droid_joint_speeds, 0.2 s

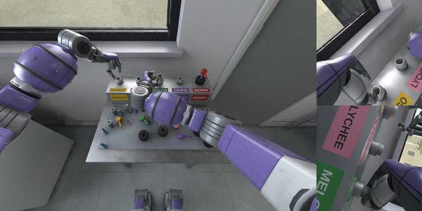R joints 71 4 -72 80 -31 -81 7, 618 -3 139, 60 -73 -32, 78 63 1, 13, tips 16 26 124, 16 63 126, 7 45 63, -10 43 56. L joints 79 43 -45 87 56 -67 11, 622 216 172, 1 -1 -100, -94 35 -1, 22, tips 15 -21 124, 15 -73 126, 6 -43 74, -10 -40 66. Torso joints 434. Base. Head 0 55. Camera 157 0 546, 57 0 -82, 0 -100 0

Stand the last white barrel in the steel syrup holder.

[-0.03, -0.01, -0.02, -0.08, -0.04, 0.05, 0.06, 1.00, 0.000, 0.000, 0.000, 0.000, 0.000, 0.000, 0.000, 0.000, 0.000, 0.000, 0.000, 0.000, 0.00, 0.00, 0.00, 0.00, 0.00, 0.00, 0.00, 0.77, 0.000, 0.000, 0.000, 0.000, 0.000, 0.000, 0.000, 0.000, 0.000, 0.000, 0.000, 0.000, 0.000, 0.000, 0.000, 0.00, 0.00, 0.00]
